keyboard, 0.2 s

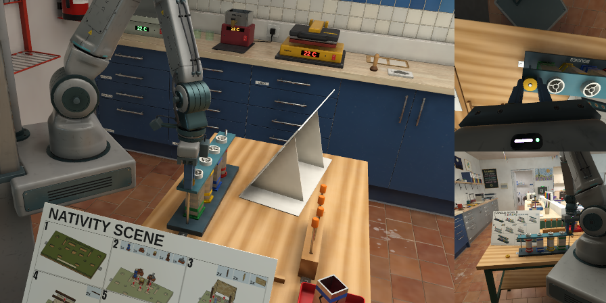R -53 564 947, 1 100 0, 8 0 100, 27. Base. Camera 714, 3 45 89, 100 -8 0

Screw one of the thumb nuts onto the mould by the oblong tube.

> i1 e22 x27
